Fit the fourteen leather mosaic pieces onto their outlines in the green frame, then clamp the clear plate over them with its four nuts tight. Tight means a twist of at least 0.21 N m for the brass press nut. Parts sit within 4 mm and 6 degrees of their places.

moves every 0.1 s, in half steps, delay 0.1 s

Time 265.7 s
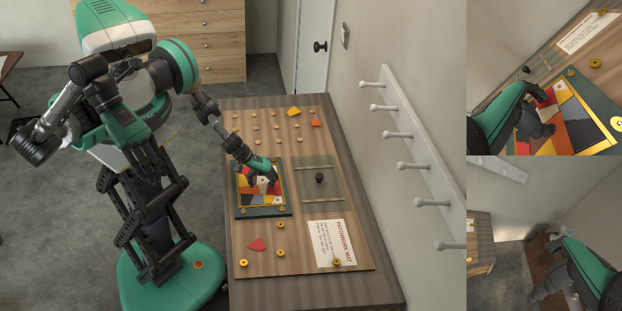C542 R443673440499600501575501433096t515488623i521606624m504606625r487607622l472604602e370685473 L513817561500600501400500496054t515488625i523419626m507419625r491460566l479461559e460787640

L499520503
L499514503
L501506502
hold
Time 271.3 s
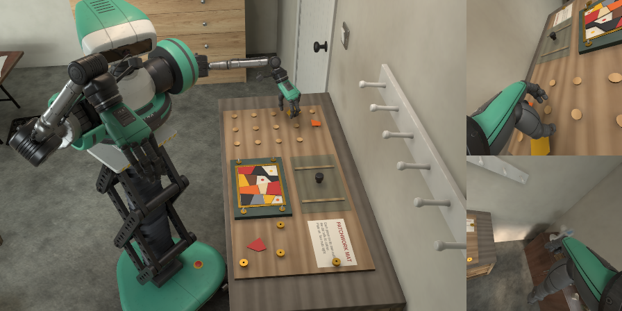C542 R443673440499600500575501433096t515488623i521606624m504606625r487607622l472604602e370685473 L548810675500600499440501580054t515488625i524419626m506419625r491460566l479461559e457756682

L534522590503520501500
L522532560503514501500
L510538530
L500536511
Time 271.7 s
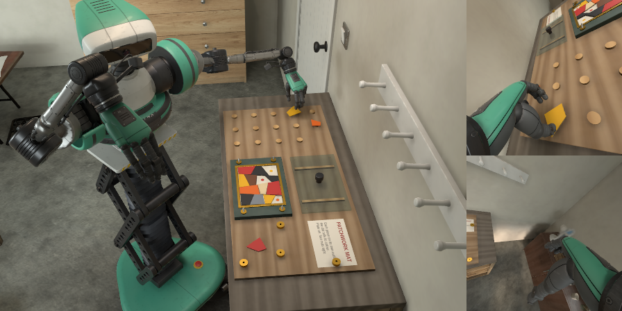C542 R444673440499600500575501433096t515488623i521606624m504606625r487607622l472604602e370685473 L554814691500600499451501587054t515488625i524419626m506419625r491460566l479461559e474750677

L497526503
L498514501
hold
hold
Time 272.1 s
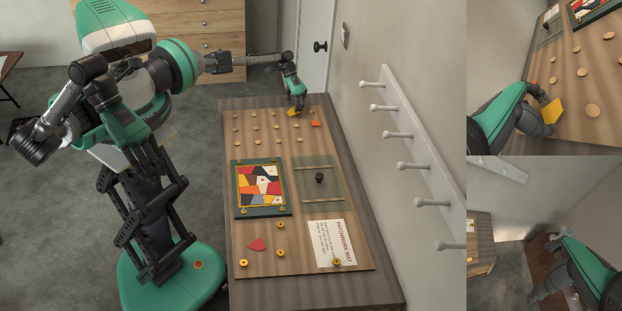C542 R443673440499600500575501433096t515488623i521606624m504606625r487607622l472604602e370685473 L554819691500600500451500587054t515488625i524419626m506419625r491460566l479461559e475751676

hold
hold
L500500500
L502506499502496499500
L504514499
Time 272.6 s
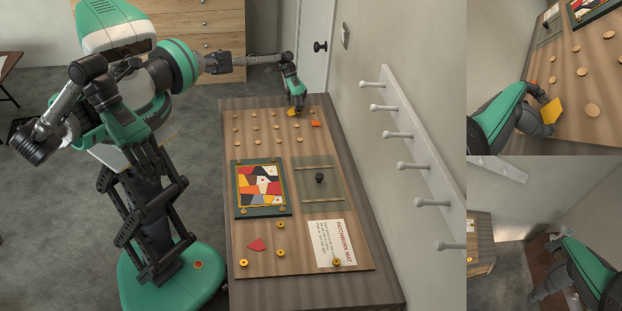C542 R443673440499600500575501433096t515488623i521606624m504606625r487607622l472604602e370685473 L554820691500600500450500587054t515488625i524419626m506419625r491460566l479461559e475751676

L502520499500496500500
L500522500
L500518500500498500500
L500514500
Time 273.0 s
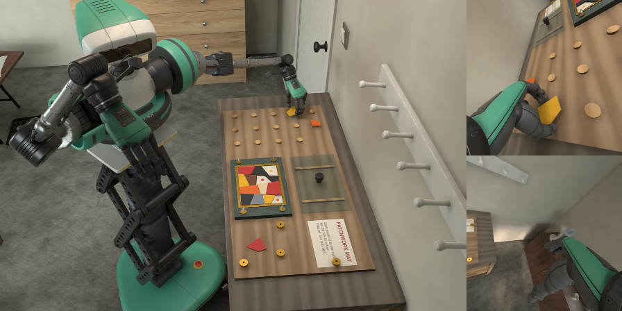C542 R444673440499600500575501433096t515488623i521606624m504606625r487607622l472604602e370685473 L555824691500600500448500586054t515488625i524419626m506419625r491460566l479461559e477752674

hold
hold
hold
Lt500495500i500505500m500505500
hold
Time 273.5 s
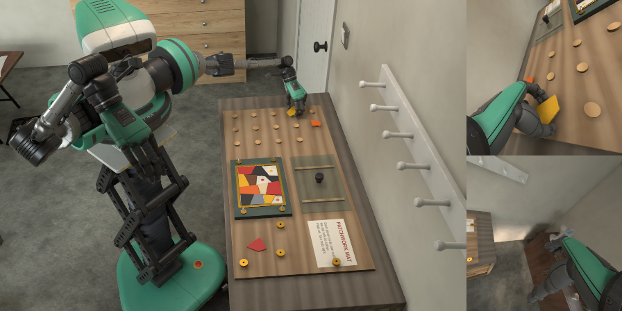C542 R443673440499600500575501433096t515488623i521606624m504606625r487607622l472604602e370685473 L554825691500600500448500586052t515487625i524420626m506420625r491460566l479461559e477752674

Li500505500m500505500
Lt500500499i500505500m500505500
Lt500499500i500501500m500501500
Lt501497500r500500499l500500499
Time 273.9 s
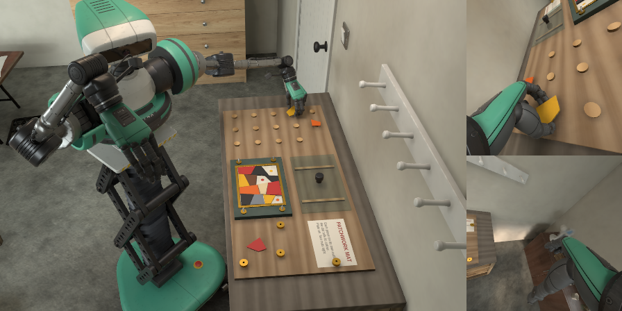C542 R443673440499600500575501433096t515488623i521606624m504606625r487607622l472604602e370685473 L554825691500600500448500586046t515486625i524425626m507425626r491460566l479461559e477753674

Lt501496500
Lt501496500i499502500m500501500r500500498l500499498
Lt500496499
hold
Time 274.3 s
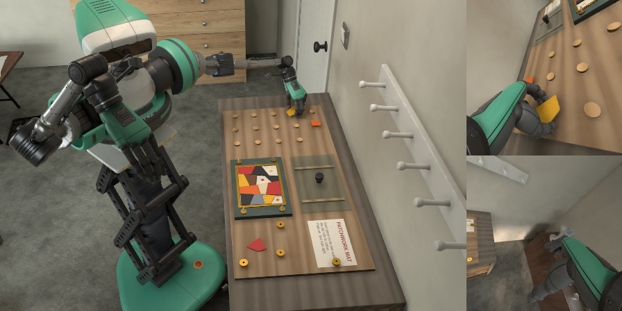C542 R443673440499600500575501433096t515488623i521606624m504606625r487607622l472604602e370685473 L554825691500600500448500586045t515484625i524424626m507424626r491460564l479460558e477753674

Lt500497499m500502499
L500496500
L500488500
L499472498
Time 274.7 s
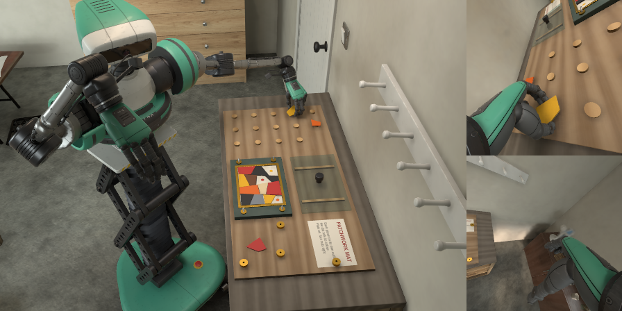C542 R443673440499600500575501433096t515488623i521606624m504606625r487607622l472604602e370685473 L554823691500600500448500586045t515485624i523425626m507424625r491460564l479460557e476752674

L499454498
L495448483500496500500
L489450457500488500500e431504532
L479458431500478500500
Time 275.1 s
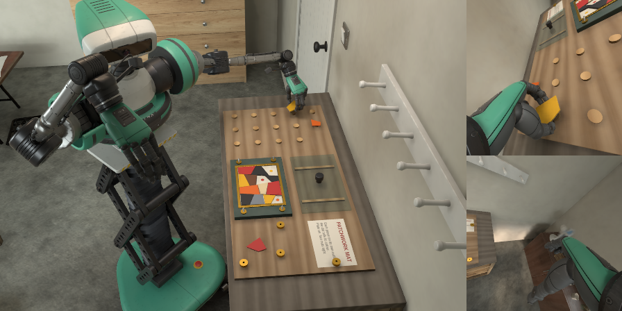C542 R444673440499600500575501433096t515488623i521606624m504606625r487607622l472604602e370685473 L554814687500600501445499584045t515485624i523425626m507424625r491460564l479460557e467752680

L469474402500470500500
L465490380500462500500
L464496368497460499500
L463498364497458499500
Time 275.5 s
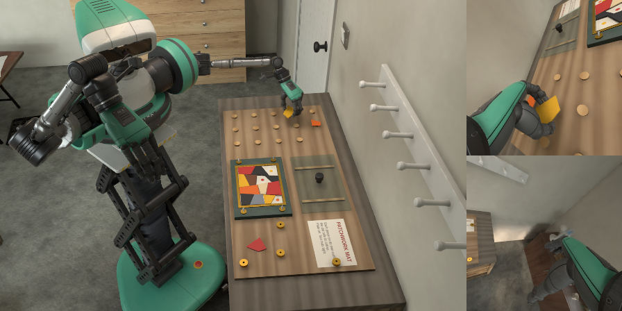C542 R443673440499600500575501433096t515488623i521606624m504606625r487607622l472604602e370685473 L546811662500600501424499565045t515485624i523425626m507424625r491460564l479460557e448757682

L463500364497458499500
L462500367497460499500
L462500369497460499500
L464500368498458501500
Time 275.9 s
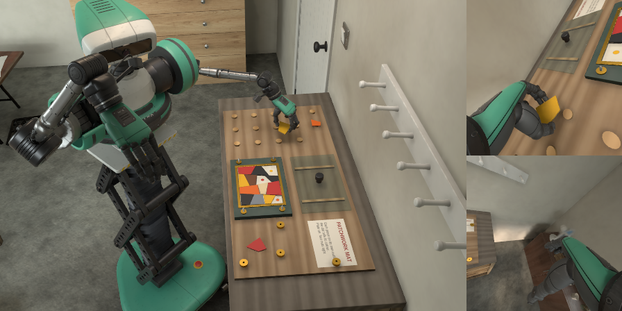C542 R443673440499600500575501433096t515488623i521606624m504606625r487607622l472604602e370685473 L537811635500600501408500540045t515485624i523425626m507424625r491460564l479460557e439762680

L469500368500458500500
L469498370499458498500
L468500371499458498500
L465500376500458500500
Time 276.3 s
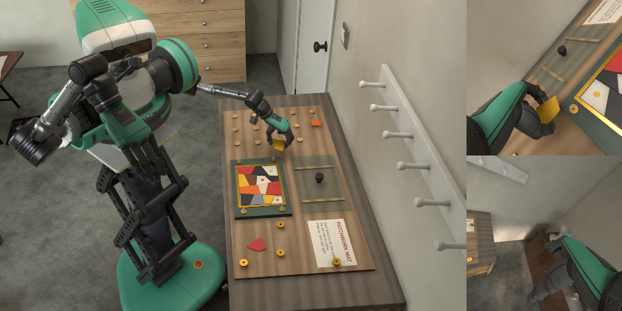C542 R443673440499600500575501433096t515488623i521606624m504606625r487607622l472604602e370685473 L530811608500600500401500511045t515485624i523425626m507424625r491460564l479460557e441775668

L466504389500462500500
L470512409500470500500
L480524444500482500500
L490530476500492500500
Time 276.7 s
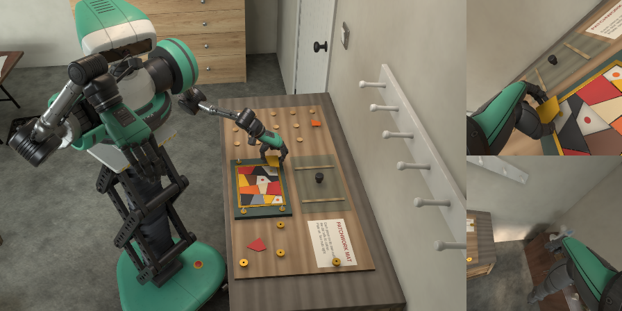C542 R443673440499600500575501433096t515488623i521606624m504606625r487607622l472604602e370685473 L525814592500600500400500493045t515485624i523425626m507424625r491460564l479460557e444784654

L498526494
L500518500
hold
hold
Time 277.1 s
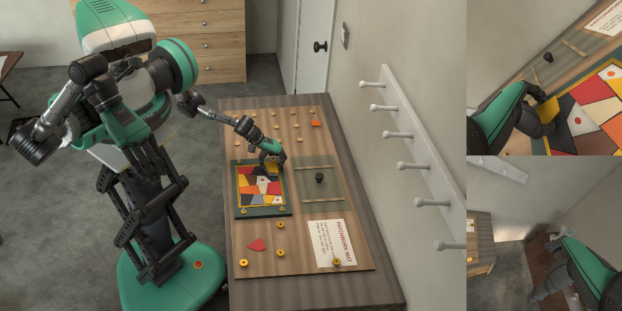C542 R443673440499600500575501433096t515488623i521606624m504606625r487607622l472604602e370685473 L524818591500600500400500493045t515485624i523425626m507424625r491460564l479460557e443784653

L500500500
hold
hold
L501500502500498500500
L500502500500496500500
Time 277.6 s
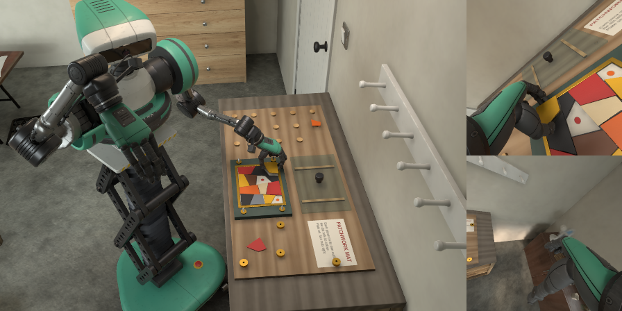C542 R443673440499600500575501433096t515488623i521606624m504606625r487607622l472604602e370685473 L524818591500600500400500492045t515485624i523425626m507424625r491460564l479460557e443785653

L500506500500494500500
L498506501500494500500
L498504501500494500500
hold
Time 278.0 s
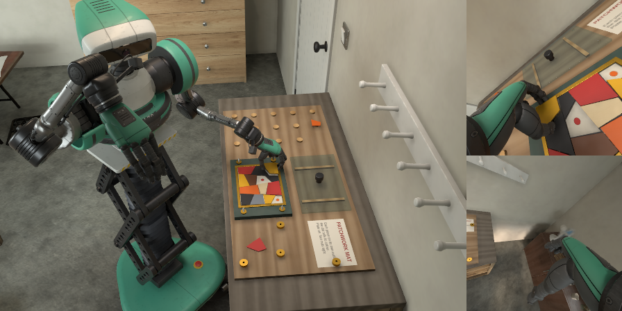C542 R443673440499600500575501433096t515488623i521606624m504606625r487607622l472604602e370685473 L524819591500600500401500488045t515485624i523425626m507424625r491460564l479460557e442785651

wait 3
L500500500
hold
hold
Lt500499500i500501500m500501500
Lt500499500i500501500m500501500
Lt500501500i500499500m500499500
Lt500502500i500498500m500498500
Li500498500m500498500
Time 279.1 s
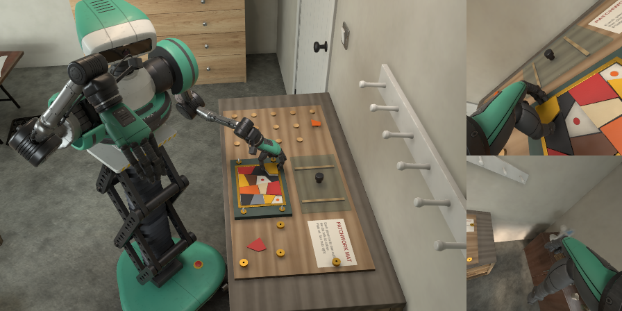C542 R443673440499600500575501433096t515488623i521606624m504606625r487607622l472604602e370685473 L524819591500600500401500488048t515486624i524424626m507423625r491460564l479460557e442785651

Li500498500m500498500
Lt500499500i500497500r500500501l500500501
Lm500499500r500500502
Ll500500501
Li500500499l500501501
hold
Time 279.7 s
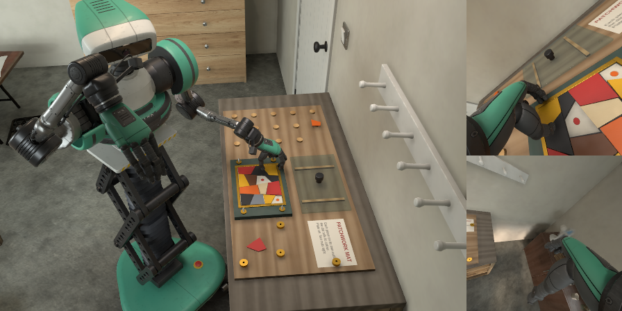C542 R443673440499600500575501433096t515488623i521606624m504606625r487607622l472604602e370685473 L524819591500600500401500488050t515486624i524421625m507421625r491460566l479461559e442785651

hold
L500492500501500497500l500500501
L500484500
L501474493500500496500
L505470481
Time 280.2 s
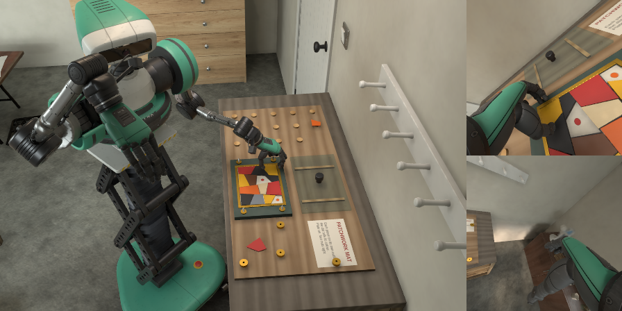C542 R443673440499600500575501433096t515488623i521606624m504606625r487607622l472604602e370685473 L524816591502600501401502488050t515486624i524421625m507421625r491460566l478461560e443785651

L515478447500500496500
L523492413
L529500389501500497500
L531500380501500497500
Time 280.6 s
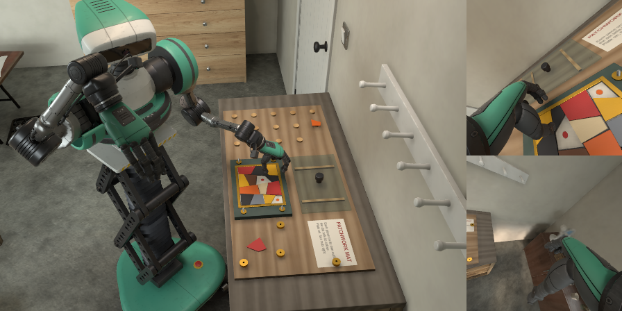C542 R443673440499600500575501433096t515488623i521606624m504606625r487607622l472604602e370685473 L529814572504600501401504488050t515486624i524421625m507421625r491460566l478461560e451789638

L532500381500500496500e556504404
L529502389
L521512418499500496500
L512522450499500496500e520494470
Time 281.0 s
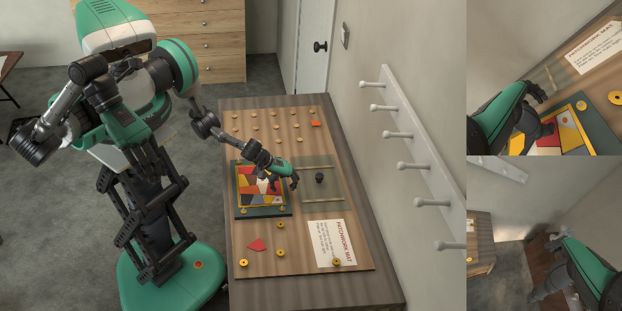C542 R443673440499600500575501433096t515488623i521606624m504606625r487607622l472604602e370685473 L534815552506600502401507488050t515486624i524421625m507421625r491460566l478461560e461789619

L505526481499500496500e511496500
L501524497499500496500
L499518503500500496500
L498512501500500496500
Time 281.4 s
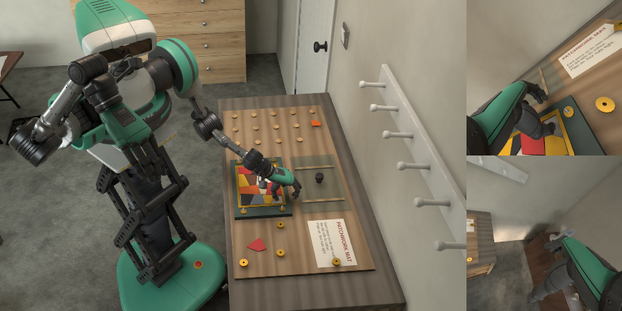C542 R443673440499600500575501433096t515488623i521606624m504606625r487607622l472604602e370685473 L535819550509600502401510488050t515486624i524421625m507421625r491460566l478461560e462788619

hold
hold
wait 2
L498502501t501500501
L494502502
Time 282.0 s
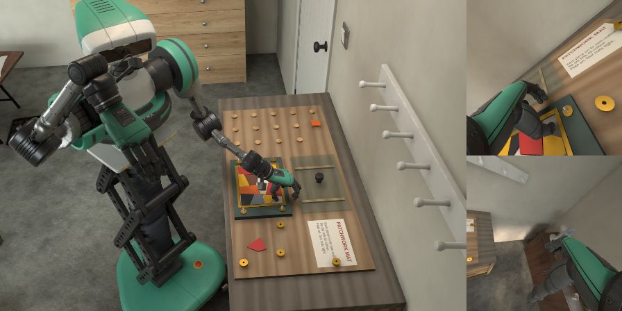C542 R443673440499600500575501433096t515488623i521606624m504606625r487607622l472604602e370685473 L535819550510599501401510487049t515485624i524421625m507421625r491460566l478461560e461789620

L493502503
L491502504t501502500
L489502504t500504500
L489502504
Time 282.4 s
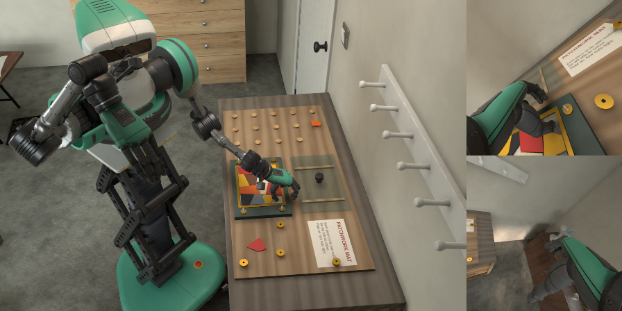C542 R443673440499600500575501433096t515488623i521606624m504606625r487607622l472604602e370685473 L533819551510599501401510487047t516483625i524421625m507421625r491460566l478461560e460789621

L491502504t499505500
Lt498505500
L498502501t498506500
hold
